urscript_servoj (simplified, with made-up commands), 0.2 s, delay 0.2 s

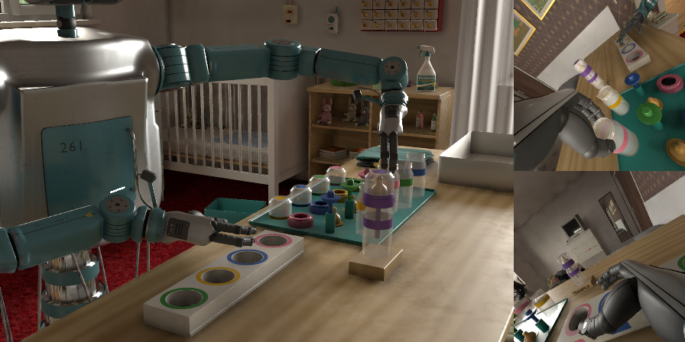R joints 44 20 -81 110 -26 -38 147, 415 145 886, 6 96 -26, 100 -6 0, 72, tips 15 3 124, 21 90 125, 4 90 125. L joints 113 81 -114 60 134 -74 -81, 450 576 939, 0 0 -100, -63 77 0, 39, tips 15 -18 124, 21 -72 125, 4 -72 125. Torso joints 263. Base. Camera 1260 -578 1291, -71 66 -25, 68 73 -1
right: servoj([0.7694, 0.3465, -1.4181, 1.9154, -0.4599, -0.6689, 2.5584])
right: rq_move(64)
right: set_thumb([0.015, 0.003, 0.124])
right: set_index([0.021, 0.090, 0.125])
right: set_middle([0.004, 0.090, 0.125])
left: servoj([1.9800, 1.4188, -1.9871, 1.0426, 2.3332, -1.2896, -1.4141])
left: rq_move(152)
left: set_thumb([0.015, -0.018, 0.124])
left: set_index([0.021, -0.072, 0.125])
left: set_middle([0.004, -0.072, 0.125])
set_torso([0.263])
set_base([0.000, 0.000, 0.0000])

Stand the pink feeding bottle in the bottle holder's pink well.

right: rq_move(65)
right: set_middle([0.004, 0.091, 0.125])
left: servoj([2.1459, 1.4481, -1.8540, 1.1459, 2.1618, -1.4584, -1.1892])
left: rq_move(191)
left: set_thumb([0.016, -0.035, 0.121])
left: set_index([0.021, -0.063, 0.123])
left: set_middle([0.004, -0.066, 0.124])
